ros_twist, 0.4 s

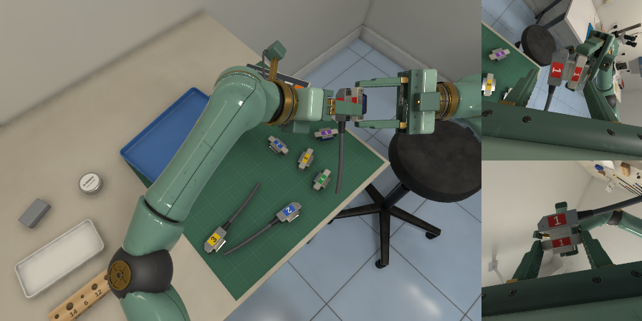R 690 18 1048, -4 100 5, -81 -1 -59, 59. L 682 67 1044, 25 -82 -51, -50 -56 66, 71. Camera 335 233 1526, 46 1 -89, -2 -100 -2

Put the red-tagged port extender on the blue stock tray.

right_twist: {linear: {x: 0.000, y: 0.000, z: 0.000}, angular: {x: 0.00, y: 0.00, z: 0.00}}
right_gripper: {position: 0.049}
left_twist: {linear: {x: 0.024, y: -0.027, z: 0.014}, angular: {x: 0.27, y: 0.35, z: -0.34}}
left_gripper: {position: 0.071}
